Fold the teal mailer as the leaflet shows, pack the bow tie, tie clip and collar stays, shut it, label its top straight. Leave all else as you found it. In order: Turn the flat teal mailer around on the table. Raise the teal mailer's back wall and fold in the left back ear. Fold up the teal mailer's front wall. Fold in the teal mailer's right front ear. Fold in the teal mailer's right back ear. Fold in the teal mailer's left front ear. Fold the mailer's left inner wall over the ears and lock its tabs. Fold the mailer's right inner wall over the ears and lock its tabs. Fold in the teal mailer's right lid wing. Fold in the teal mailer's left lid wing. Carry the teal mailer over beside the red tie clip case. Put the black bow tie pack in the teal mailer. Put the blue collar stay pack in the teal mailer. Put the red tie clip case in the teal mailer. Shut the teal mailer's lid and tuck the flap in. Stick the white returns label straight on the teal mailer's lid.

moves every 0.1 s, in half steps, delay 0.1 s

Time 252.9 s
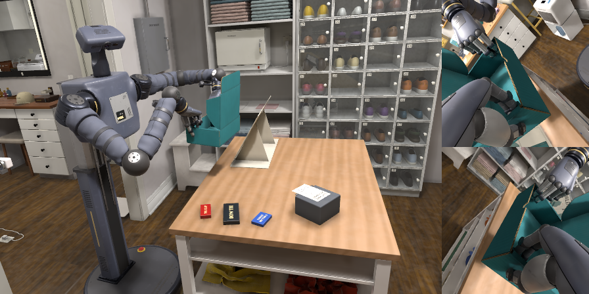C520 R467608599516599495541498591004t514538624i523557625m505557625r490543556l478542551e422606521 L491608654515599492541502591004t515464624i523445625m508445624r489457556l478458551e441568733

R503500486500498500500 L499500488500498500500
R508500471500494500500 L498500474500494500500
R516500447500490500500 L498500454500490500500
R520502425500488500500 L495500435500488500500
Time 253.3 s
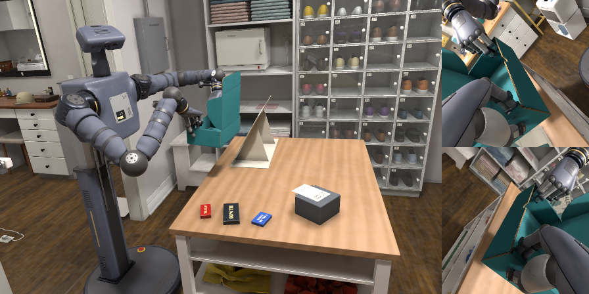C520 R468608595516599495538498592004t514538624i523557625m505557625r490543556l478542551e421606519 L491608650515599492538502592004t515464624i523445625m508445624r489457556l478458551e442568732

R525502412500486500500 L496500421500486500500
R527502408500484500500 L496502417500484498500t503474489i499510496m497514492
R529502410500484500500 L494502419500484498500
R527502412500484500500 L494502421498484500500
